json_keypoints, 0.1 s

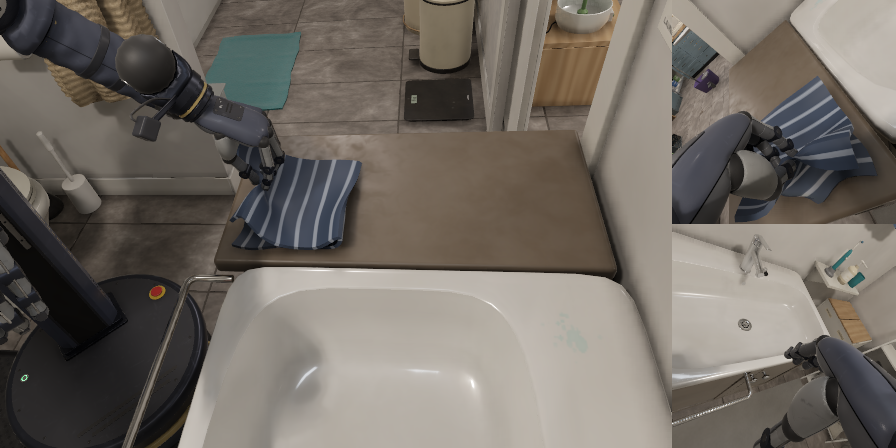R 553 101 1092, 0 0 -100, 100 0 0, 96, tips 15 -12 123, 21 106 124, 4 106 125, -13 107 122, -28 104 102. L 410 405 906, -2 -1 -100, -64 -76 2, 0, tips 19 -47 120, 27 -61 126, 4 -57 123, -12 -55 121, -28 -57 110. Camera 980 195 1434, -58 34 -74, 61 78 -12
{"right": {"points": [552.7, 100.8, 1212.3, 495.1, 100.9, 1092.1, 611.1, 100.9, 1092.4], "thumb": [14.9, -12.0, 123.1], "index": [21.1, 105.6, 124.2], "middle": [3.9, 106.3, 125.3], "ring": [-12.6, 106.7, 121.6], "little": [-28.2, 104.3, 102.2]}, "left": {"points": [412.2, 406.7, 1025.8, 403.7, 397.3, 906.0, 416.6, 412.6, 905.6], "thumb": [19.1, -47.1, 120.2], "index": [27.1, -61.2, 126.5], "middle": [3.9, -56.7, 123.1], "ring": [-12.4, -54.8, 121.2], "little": [-28.0, -56.8, 109.6]}}

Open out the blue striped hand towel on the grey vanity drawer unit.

{"right": {"points": [552.7, 100.5, 1212.1, 495.1, 100.6, 1091.9, 611.1, 100.6, 1092.3]}, "left": {"points": [412.3, 406.3, 1025.8, 403.8, 396.9, 906.0, 416.7, 412.1, 905.6], "thumb": [19.9, -69.6, 107.6], "index": [19.9, -37.4, 116.4], "middle": [3.9, -52.3, 120.9], "ring": [-12.4, -53.7, 121.2], "little": [-27.9, -55.7, 109.6]}}
